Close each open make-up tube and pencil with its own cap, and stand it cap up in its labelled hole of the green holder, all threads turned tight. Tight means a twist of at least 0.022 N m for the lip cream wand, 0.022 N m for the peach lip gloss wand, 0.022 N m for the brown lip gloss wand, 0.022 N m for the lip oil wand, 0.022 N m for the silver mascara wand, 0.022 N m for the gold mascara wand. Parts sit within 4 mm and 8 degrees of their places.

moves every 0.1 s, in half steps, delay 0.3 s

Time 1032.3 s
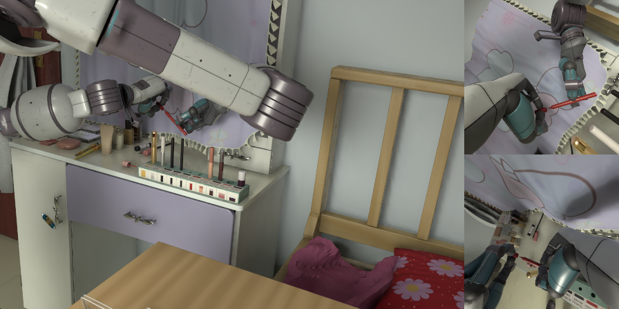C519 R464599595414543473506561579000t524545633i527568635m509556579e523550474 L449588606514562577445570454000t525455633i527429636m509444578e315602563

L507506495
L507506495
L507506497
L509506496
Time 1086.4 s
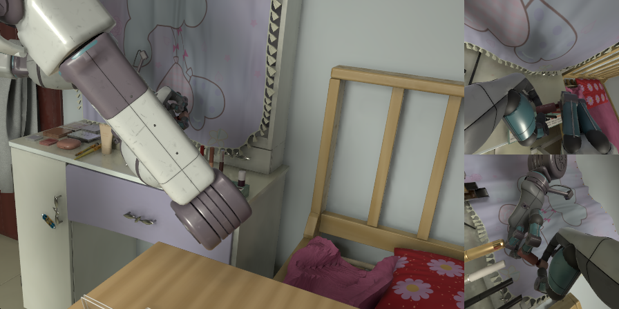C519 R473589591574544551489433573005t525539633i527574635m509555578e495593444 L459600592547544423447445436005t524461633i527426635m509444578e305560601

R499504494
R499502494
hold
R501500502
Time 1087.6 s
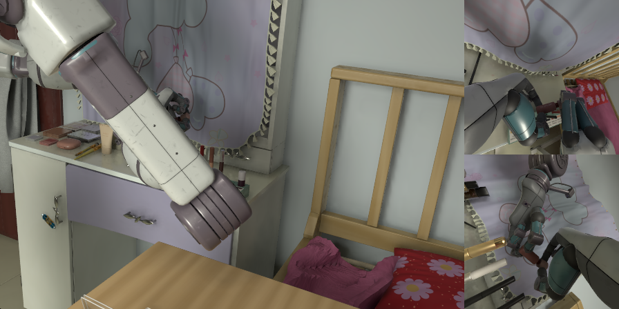C519 R474591591573545551490433573005t525539633i527574635m509555578e495593443 L459600592547544423447444436005t526461633i527426635m509444578e305560601

hold
hold
R498500501
R497500499498502496500
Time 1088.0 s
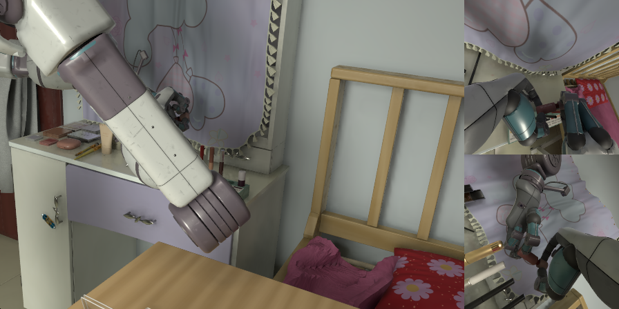C519 R474590590571548552494430572005t525539633i528574635m509555578e495594442 L459600592547544423447445436005t525461633i527426635m509444578e305560601

R497498499499502492500
R498500501498502490500
R498502501499502492500
R500504500
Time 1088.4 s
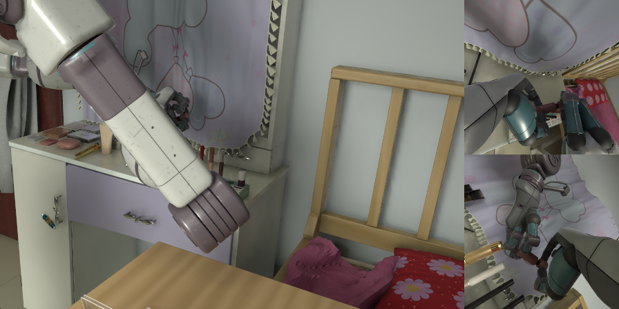C519 R474590590571548552494430571005t525539633i528574635m509555578e494594442 L459600592547544423447445436005t525461633i527426635m509444578e305560601

R502504499499502498500
hold
R501502502
R502502504
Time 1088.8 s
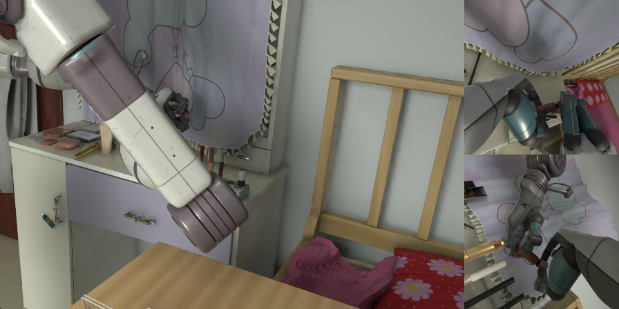C519 R474590590574544551491431572005t525539633i528574635m509555578e494594443 L459600592547544423447445436005t525461633i527426635m509444578e305560601

R503502507 Lt501487495
hold
R501500502
R497502493
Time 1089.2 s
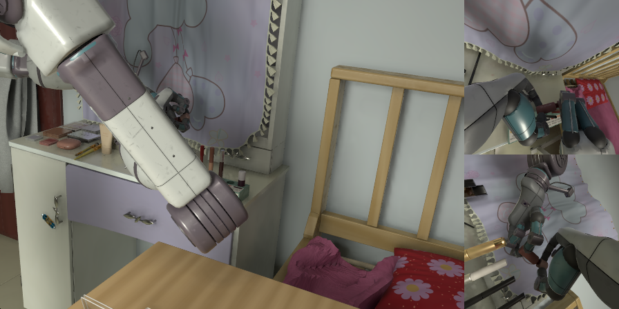C519 R474591591574544550492432573005t525539633i528574635m509555578e494595443 L459600592547544423447444436005t526461633i527426635m509444578e305560601

R497504488
R497502488
hold
R499498503501498502500
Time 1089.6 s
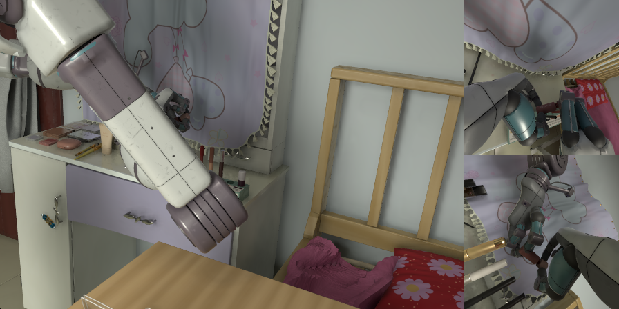C519 R474591590574544550492432573005t525539633i528574635m509555578e494595443 L459600592547544423447444436005t525461633i527426635m509444578e305560601

R499498507501498506500
R499496507501498508500
R499496503501498508500
R500496500502498505500
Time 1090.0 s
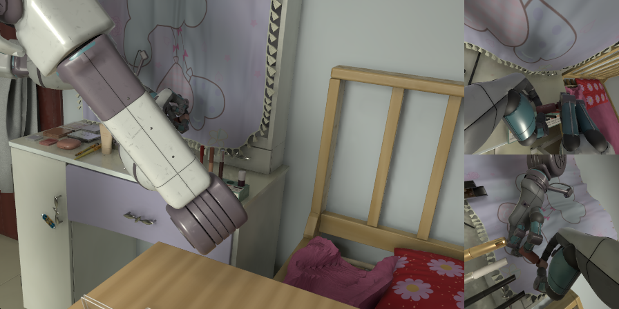C519 R474591590573545551492431572005t526539633i528574635m509555578e493595442 L459600592547544423447445436005t524461633i527426635m509444578e305560601

R499498498
hold
hold
hold
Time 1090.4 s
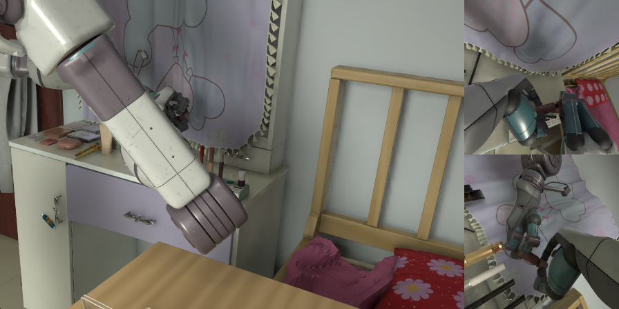C519 R474590591571548552495430572005t526539633i528574635m509555578e493595442 L459600592547544423447445436005t524461633i527426635m509444578e305560601

R500500500501500502500
R500502500501498506500
R499502503501496508500
R497502503
R496502502
R496504500
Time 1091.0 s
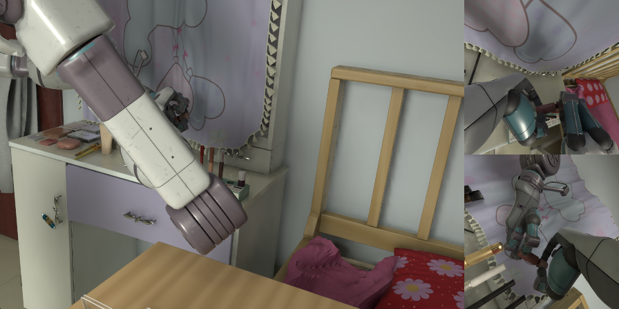C519 R473590590570548552495430571005t525539633i528574635m509555578e493595442 L459600592547544423447445436005t524461633i527426635m509444578e305560601

hold
R498500501
hold
hold
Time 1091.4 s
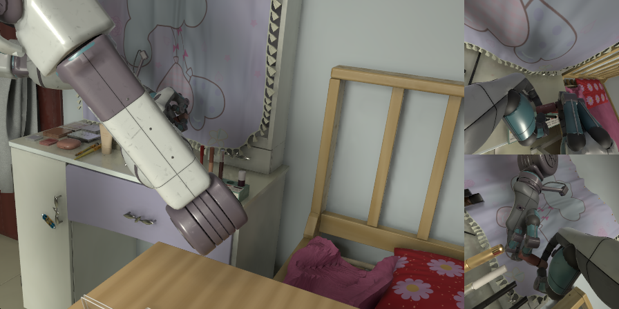C519 R473591591568550554496429571005t525539633i528574635m509555578e493595441 L459600592547544423447445436005t524461633i527426635m509444578e305560601

hold
Rt501507498i501493496
R500500500501502502500t501500500i500499500
Rt500499500i500501500
R498500501500500500500
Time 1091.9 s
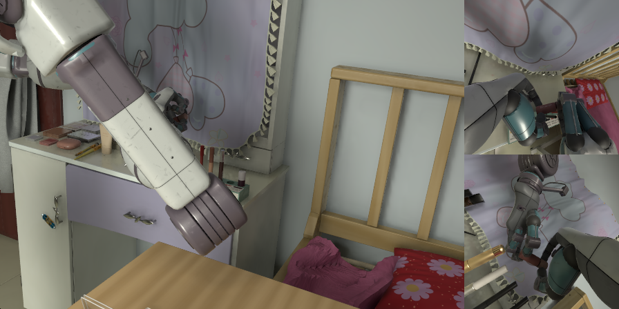C519 R473591591568550554496429571005t525539633i528574635m509555578e493595442 L459600592547544423447445436005t524461633i527426635m509444578e305560601

R498500501t500500499i500501499
Rt500499499
Rt500495500i499505500m500500501
R499500498t500491500i498511500m500499507
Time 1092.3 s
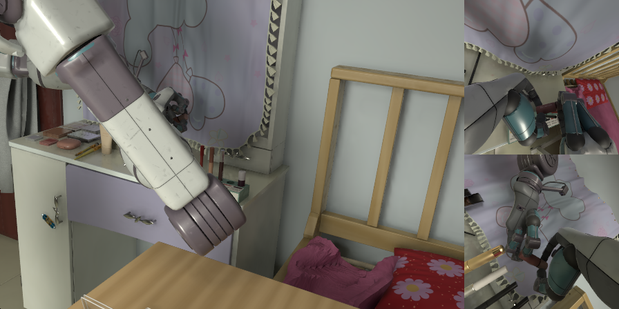C519 R473591591568550553497429570008t525537634i528575635m509555578e493595442 L459600592547544423447445436005t524461633i527426635m509444578e305560601

R496496495t500492500m500498509
R489492490t500497500i499506500m500498509
R483486486498496501500t499501500i499501500m499500508
R480482480496492502500t500502500
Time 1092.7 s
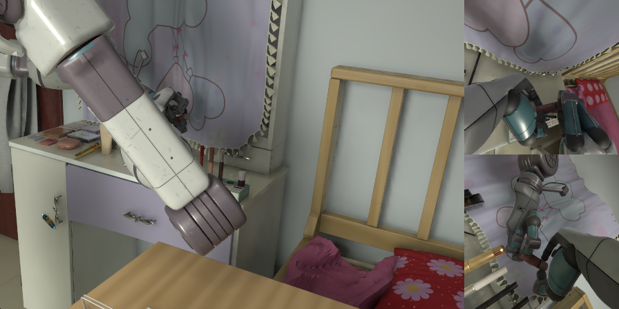C519 R472591591568550554496429571012t525534633i527578635m509555579e493595442 L459600592547544423447445436005t524461633i527426635m509444578e305560601

R493480479493478503500m500501504e551454473 L504498498503500501500
R506484480487464506500t500501500e582422453 L509496496507502501500
R522484480484448507500e602390433 L519488489512506503500
R523484477483438510500e606362424 L527484486518508505500
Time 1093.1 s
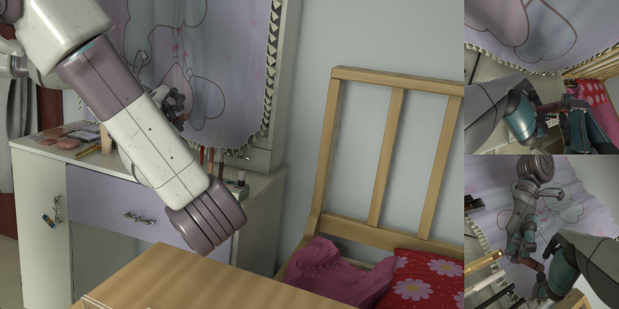C519 R469589588566551555495430571020t524529633i525586635m508554591e494595440 L459600592547544423447445436005t524461633i527426635m509444578e305560601

R523484479485430511500e606342429 L530480484520508506500
R524484481489426509500e594338445 L530480484521508504500
R524492485492428508500 L522488486517508503500
R526490489497432508500 L514490492512506503500
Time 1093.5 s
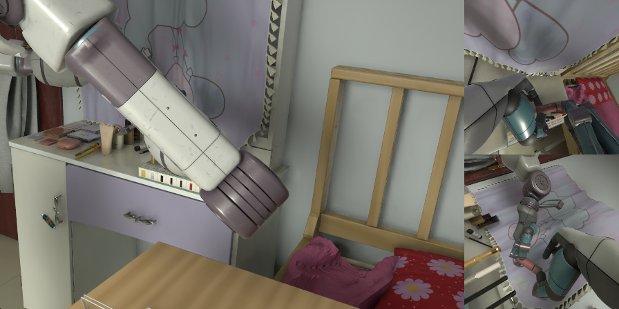C519 R471586585545559567475437573019t524530633i525586635m509554593e511576429 L462599590543551426446448433005t524461633i527426635m509444578e309559603

R525492491499434507500 L509492496
R525494491503432507500e532432527 L504496498503502501500
R525498493507430506500
R524504496510428507500
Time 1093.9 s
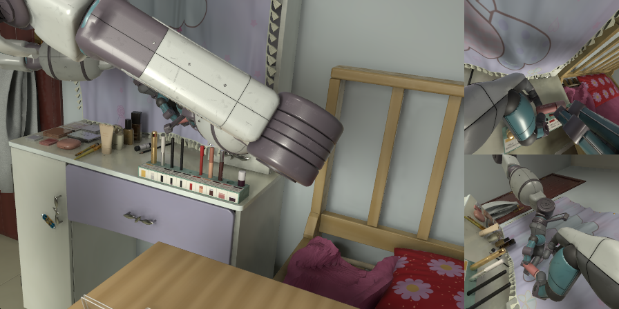C519 R473584582508564576445439557019t524530633i525586635m509554593e526549422 L467596588538561430444455430005t524461633i527426635m509444578e315556605

R527502501514430507500
R526508504519430509500
R525510507524428509500
R524512509528432509500
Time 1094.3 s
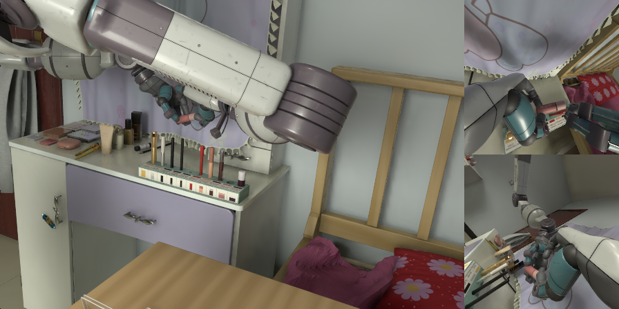C519 R475583581475561575429435529019t524530633i525586635m509554593e530540429 L467596587537562431444456430005t524461633i527426635m509444578e316556605

R521512513529438511500
R516512511524452509500
R510508509516468506500 L500500500
R506504504508482503500
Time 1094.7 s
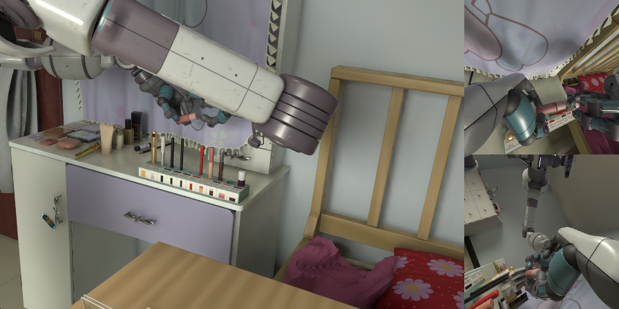C519 R479583581434545560432430478019t524530633i525586635m509554593e528549450 L467596588537562431444456430005t524461633i527426635m509444578e316556605

hold
hold
hold
hold
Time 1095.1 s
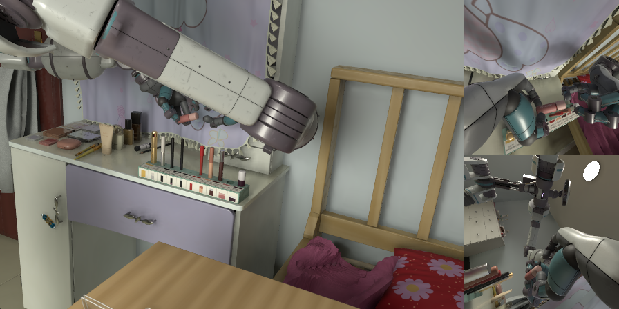C519 R481585582419534547444431454019t524530633i525586635m509554593e523554467 L467596588537562430444455430005t524461633i527426635m509444578e316556605

R500504500501500502500
R500506500502500504500
R497510503502500505500
R491510509502500505500
R480512513
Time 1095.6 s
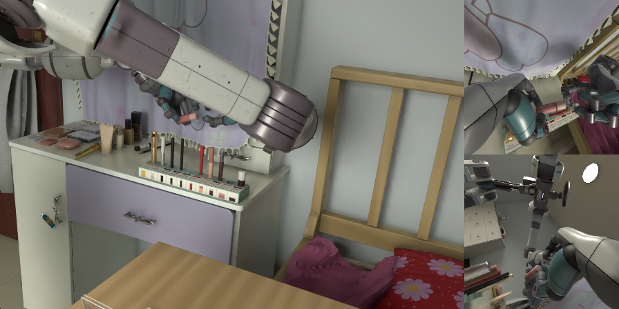C519 R481585582418534547445431453019t524530633i525586635m509554593e523554468 L467596588537562430444455430005t524461633i527426635m509444578e316556605

R477512517
R480508513
R486506508
R493502503
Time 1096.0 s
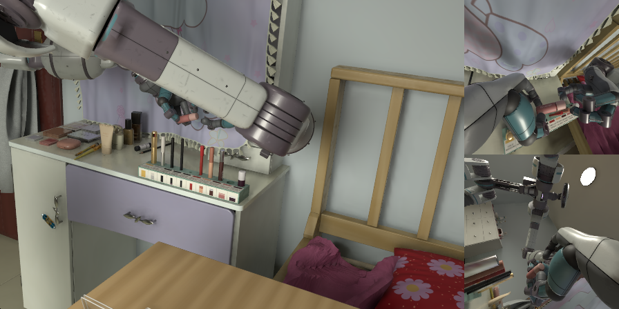C519 R480586583417531547447430452019t524530633i525586635m509554593e521557470 L467596588537562430444455430005t524461633i527426635m509444578e316556605

hold
R500500500
hold
hold
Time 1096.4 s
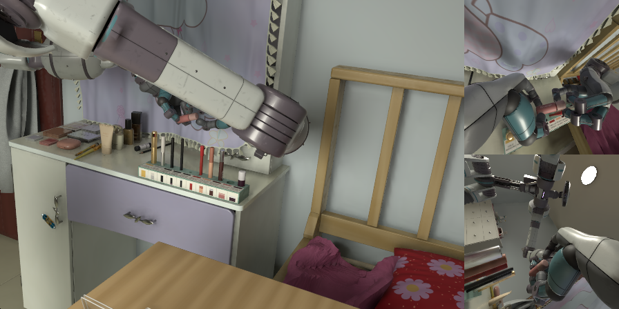C519 R476588585417530547447430452019t524530633i525586635m509554593e520558472 L467596588537562430444455430005t524461633i527426635m509444578e316556605

R500500500502498499500t500503500i500497500
Rt500505500i501495500
hold
R500502500498500501500i501495500
Ri500496500
R500500500t500501500i500496500
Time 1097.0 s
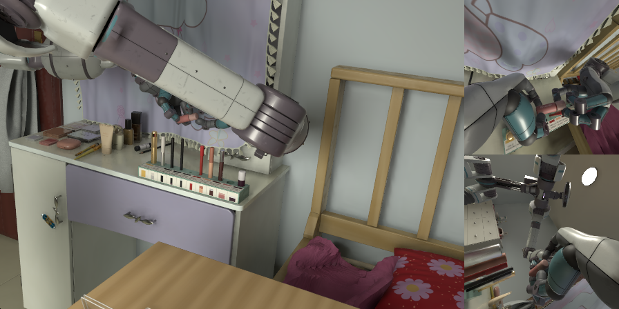C519 R476588585417530547447431451014t524533633i526583635m509554593e520558472 L467596588537562430444455430005t524461633i527426635m509444578e316556605

Rt500502500i500496500
Rt500503500i501495500
Rt500504500i500500501
R500500500498502501500t500499500i500499500
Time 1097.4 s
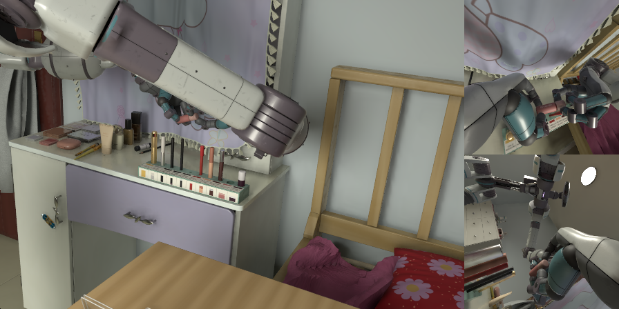C519 R476588585417530546448430451010t524536633i526578635m509554593e520558472 L467596588537562430444455430005t524461633i527426635m509444578e316556605

R500502500490506507500t500502498i500497498m500500498
R500502500478510514500t501505497i501493496m500499496
R500502500463516525500t501508497i502492496e502508471
R501502502451522533500m500500496
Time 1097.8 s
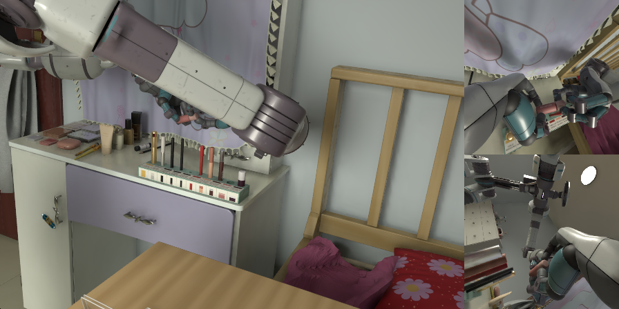C519 R476588585417531547447429453008t524537634i526577636m509554593e520558472 L467596588537562430444455430005t525461633i527426635m509444578e316556605

R500504500437528541500t501508497i501492497m500500496
R500504500426534546500m500500496
R501502497422536550500m500500496
R501502497420536551500m500500496
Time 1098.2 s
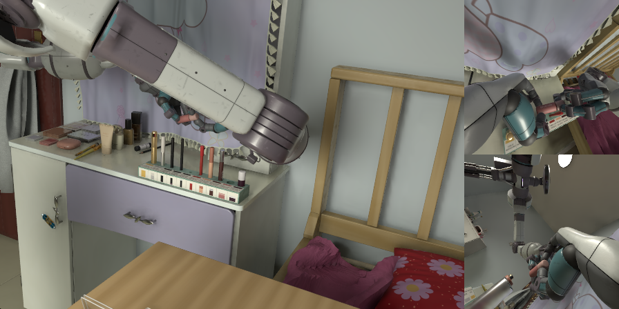C519 R476588586417529548455414475005t524538632i527575634m509553589e521559467 L467596588537562430444455430005t525461633i527426635m509444578e316556605

R501504497421536553500e515478406
R501504497420538551500m500500496
R498504496422538550500
R498502496421538548500
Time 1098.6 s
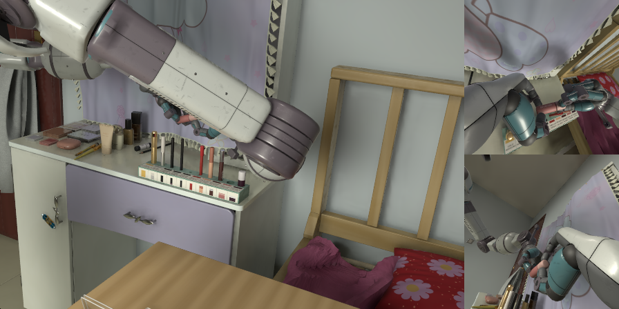C519 R476589586419529551491408539005t524539632i527575635m509554583e523560450 L467596588537562430444455430005t525461633i527426635m509444578e316556605

R498502496421536548500m500502499
R498500496419536549500
R497502497419536549500
R496500495419536549500
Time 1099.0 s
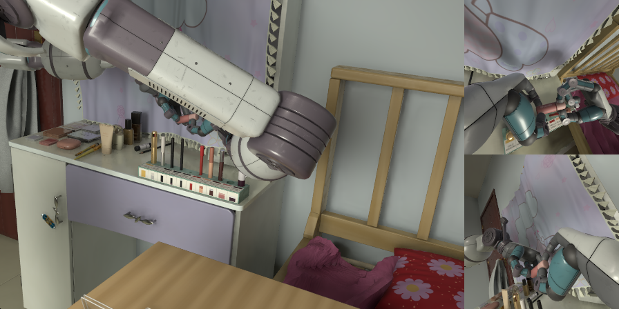C519 R476590585421530554528440575005t524539632i527575635m509554580e526553433 L467596588537561430444455431005t525461633i527426635m509444578e316556605

R496500495421536548500
R496498495421534548500e500504509
R497498497419534549500
R498494501418534547500
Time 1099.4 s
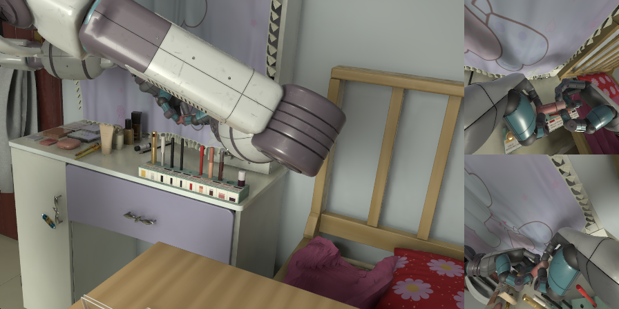C519 R476590585423534555558501581006t524538632i527575635m509556579e527549425 L467596588537561430444455431005t525461633i527426635m509444578e316556605

R498498501418534547500e515488572
R498496501418532547500
R498496501419532549500
R499494503419532549500
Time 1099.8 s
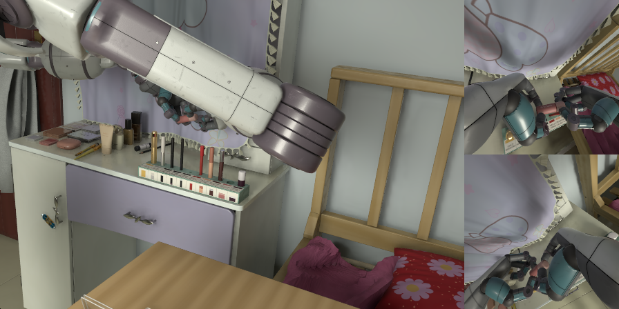C519 R476590583424538553562566541006t524538632i527575635m509556579e527549429 L467596587537562430444456430005t524461633i527426635m509444578e316556605

R498494505419532549500e499494597
R499494507419532549500
R501494506419532549500
R501498506421532548500
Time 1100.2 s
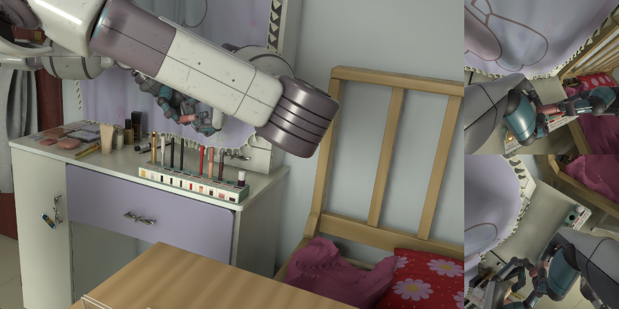C519 R475590583423540549537592483006t524538632i527575635m509556579e529548445 L467596587537562431443456430005t524461633i527426635m509444578e316556605

R501496506426530546500
R501498506434526543500
R502498505451520533500
R502500504466514522500e493500529
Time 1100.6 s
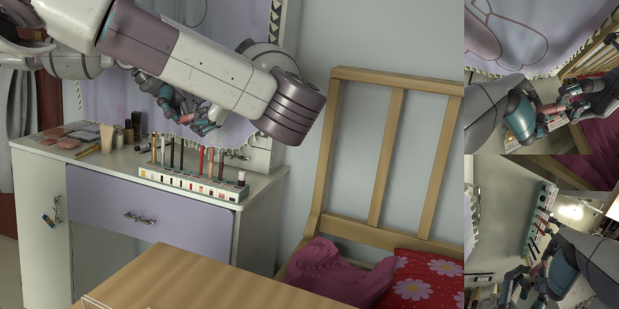C519 R475589583420540545498573432006t524538632i527575635m509556579e527548462 L467596588537562430443456430005t524460633i527426635m509444578e316556605

R501500502476510515500e502486519
R500500500483506512500e506478515
R501500502490504507500
hold
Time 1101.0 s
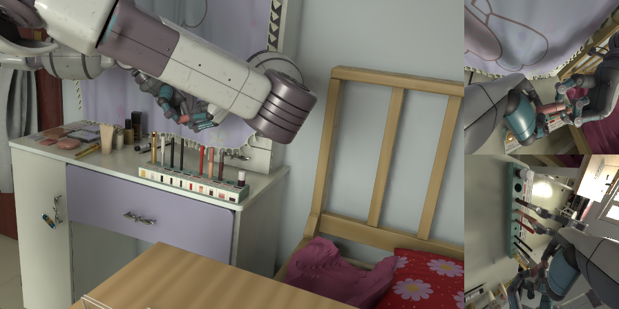C519 R475588584418538544475545414006t524538632i527575635m509556579e524550471 L467596588537562430444455430005t524461633i527426635m509444578e316556605

hold
hold
Rt500506498i501494497
Rt500502499i500498499
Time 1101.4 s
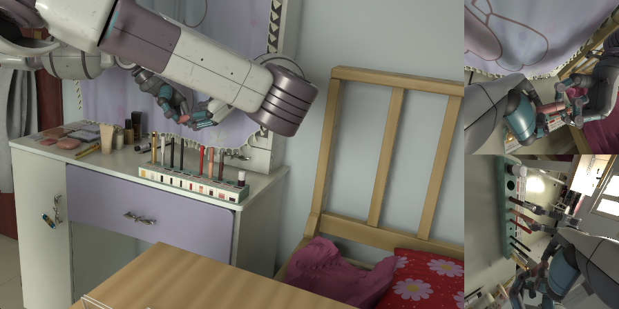C519 R475588584418537543471538412006t524538632i527575635m509556579e525547473 L467596588537562430444455430005t524460633i527426635m509444578e316556605

Rt500499500i500501500
hold
Rt500499500i500501500
R497500499502500499500t500499500
R497502499512496492500t500497500i499503500
R499502498522490486500t500493502i499508500m500499504
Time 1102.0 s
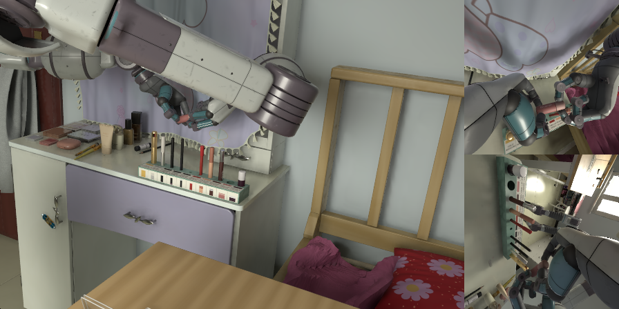C519 R475588584418537543471538412008t524537633i527576635m509556579e525547473 L467596588537562430444455430005t524461633i527426635m509444578e316556605

R500500500538484477500t500494500i499508500m500499508
R499500498550478469500t500498500i499505500m500498509
R501500497563472459500i500501500m500500508e519480448
R500502496573470452500t500502500m500500506
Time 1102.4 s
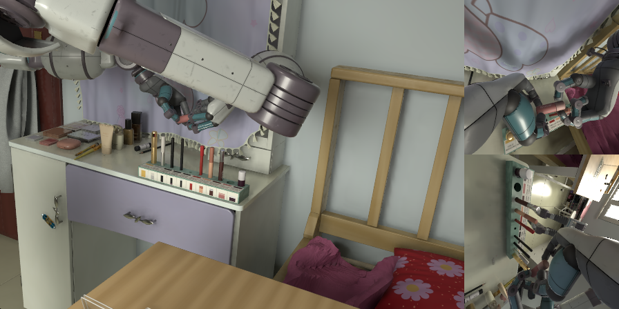C519 R475589584418538543476546415013t524534633i526580635m509555580e525547472 L467596588537562430444455431005t524461633i527426635m509444578e316556605

R501502497578468450500
R500504496579466452500
R501502497581466451500
R501504497580468449500m500500501e505496408
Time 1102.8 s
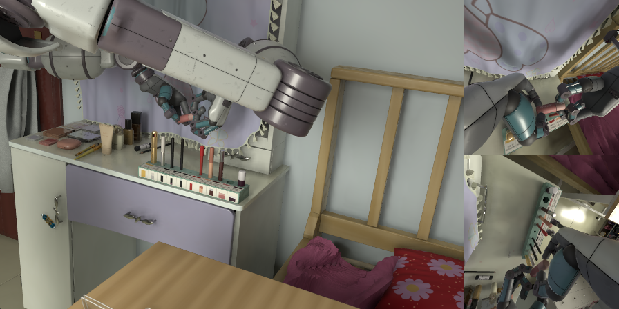C519 R475589584421541545511583445017t524532633i526584635m509554591e528544463 L467596588537562430444455431005t524461633i527426635m509444578e316556605

R502502499581468451500
R502502499581468451500
R504504498581468451500
R502504499579468452500e490510428
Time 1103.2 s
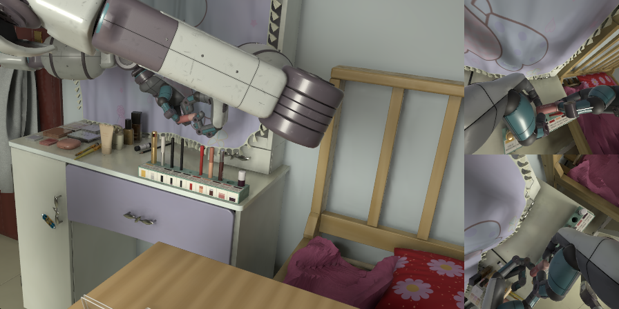C519 R475590584423541549548588502016t524533633i526584635m509554593e530544446 L467596588537562430444455431005t524461633i527426635m509444578e316556605

R503502501573472457500
R502504499562476466500
R502504499546482475500
R503504501534488483500
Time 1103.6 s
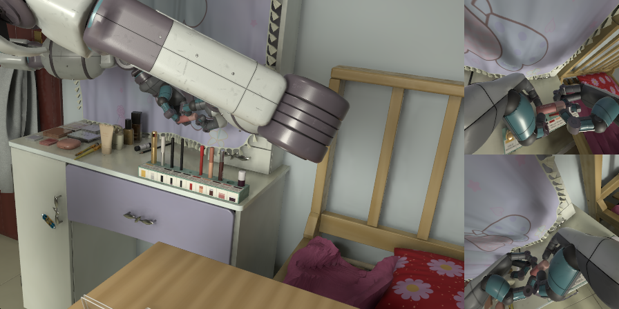C519 R475590584424540552565551556016t524533633i526584635m509554593e529545431 L467596588537562430444456430005t524461633i527426635m509444578e316556605

R503502501522492490500
R503502501515494494500
R503500501509498496500
hold
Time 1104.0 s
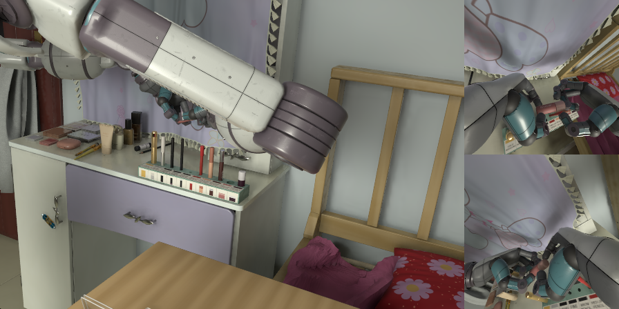C519 R475590584424537554563522574016t524533633i526584635m509554593e527548425 L467596588537562431444456430005t524461633i527426635m509444578e316556605

hold
R500498500
hold
Rt500503500i500497500
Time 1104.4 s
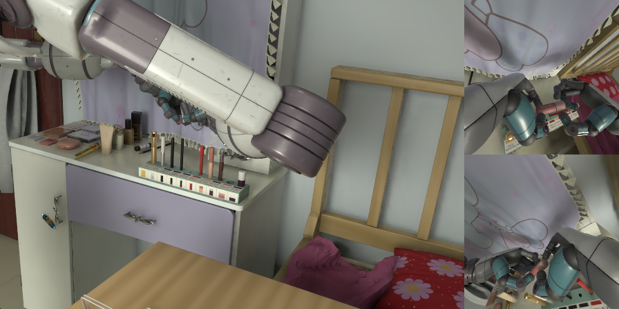C519 R476591584424536555562515577016t524533633i526584635m509554593e526549424 L467596588537562430444455430005t524461633i527426635m509444578e316556605

R500500500501500497500t500505500i500496500
R500500500501502497500i500496500
R500500500500502500500i500496500
Ri500496500
Rt500501500i500496500
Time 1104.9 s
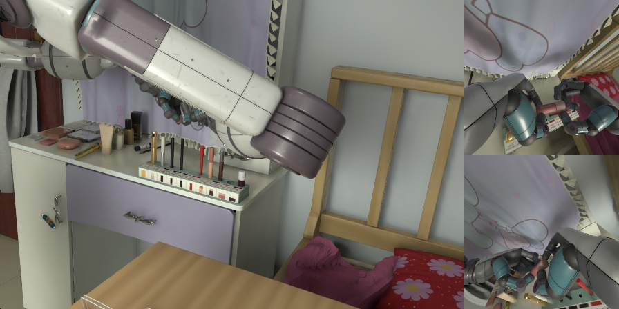C519 R476590584425536555563514577011t524536633i526581635m509554593e526549424 L467596588537562430444455430005t524461633i527426635m509444578e316556605

R500500500t500502500i501495500
Rt500499500i500499500
Rt501503498i501497498m500500497
Rt501506497i501494497m500499496
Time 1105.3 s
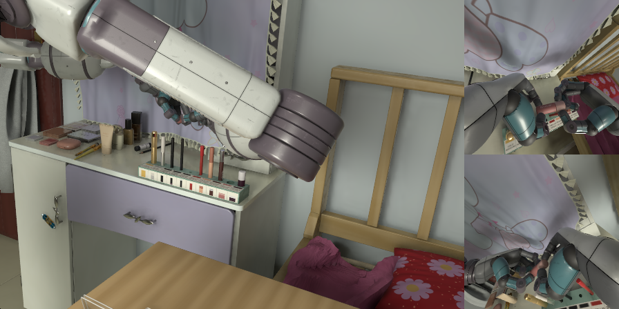C519 R476590584425536555563514576008t524537633i526578635m509554593e526550424 L467596588537562430444455430005t524461633i527426635m509444578e316556605

R498500501493502503500t501508497i501493497
R500500500483508510500t501509497i501492497m500500496
R497498499470514520500i501492497m500500496e508488512
R497500499458518528500m500500496
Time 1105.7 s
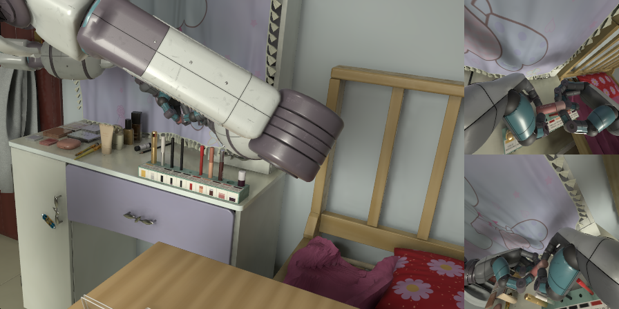C519 R476590584425536555563515576006t524538632i527576634m509554590e526550424 L467596588537562430443456430005t524461633i527426635m509444578e316556605

R497498499444524536500m500500496
R497498499430530544500m500500496
R497498499423532547500e514484566
R496498502421532548500m500500497
